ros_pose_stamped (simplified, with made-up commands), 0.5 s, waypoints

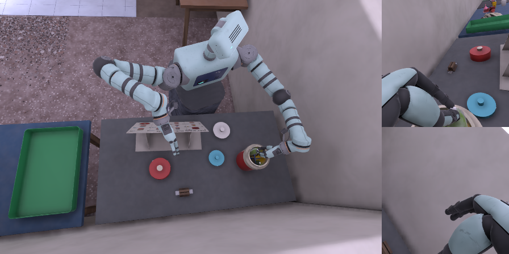R 419 -343 394, 34 0 -94, 94 0 34, 81, tips 13 -10 103, 18 89 104, 3 90 105. L 580 85 241, -45 -24 -86, -42 91 -3, 0, tips 13 -31 104, 14 -47 106, 5 -37 55. Base. Camera 590 -414 1172, -26 21 -94, 38 92 10
right_pose: {position: {x: 0.4194, y: -0.3431, z: 0.3939}, orientation: {x: 0.695, y: 0.698, z: 0.123, w: 0.121}}
right_gripper: {position: 0.0806}
right_thumb: {thumb_x: 0.0126, thumb_y: -0.0103, thumb_z: 0.1033}
right_index: {index_x: 0.0178, index_y: 0.0890, index_z: 0.1043}
right_middle: {middle_x: 0.0034, middle_y: 0.0896, middle_z: 0.1053}
left_pose: {position: {x: 0.5805, y: 0.0853, z: 0.2408}, orientation: {x: 0.202, y: -0.944, z: 0.071, w: 0.252}}
left_gripper: {position: 0.0000}
left_thumb: {thumb_x: 0.0129, thumb_y: -0.0307, thumb_z: 0.1043}
left_index: {index_x: 0.0135, index_y: -0.0469, index_z: 0.1055}
left_middle: {middle_x: 0.0054, middle_y: -0.0375, middle_z: 0.0545}
base: {forward: 0.0000, left: 0.0000, turn_left: 0.000}

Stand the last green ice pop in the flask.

right_pose: {position: {x: 0.4188, y: -0.3440, z: 0.3938}, orientation: {x: 0.694, y: 0.697, z: 0.128, w: 0.127}}
left_pose: {position: {x: 0.5809, y: 0.0852, z: 0.1627}, orientation: {x: 0.203, y: -0.939, z: 0.066, w: 0.269}}
left_thumb: {thumb_x: 0.0139, thumb_y: -0.0346, thumb_z: 0.1032}
left_index: {index_x: 0.0145, index_y: -0.0420, index_z: 0.1034}
left_middle: {middle_x: 0.0054, middle_y: -0.0375, middle_z: 0.0553}
base: {forward: 0.0000, left: -0.0001, turn_left: 0.000}
